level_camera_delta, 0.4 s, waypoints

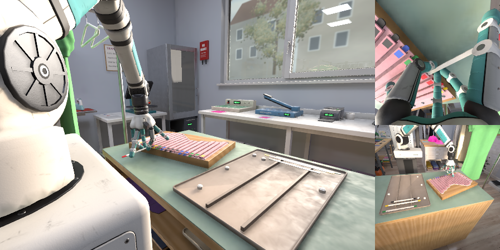R -189 257 774, 3 100 5, -84 0 54, 12, tips 0 -14 147, 108 -35 133, 8 12 146, -8 11 146, -109 -35 133. Base. Camera 299, 0 21 98, 100 2 0

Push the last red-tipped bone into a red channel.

R496494494500500500504t500498500i503499498m501500500r498502500l497499498 B500500500
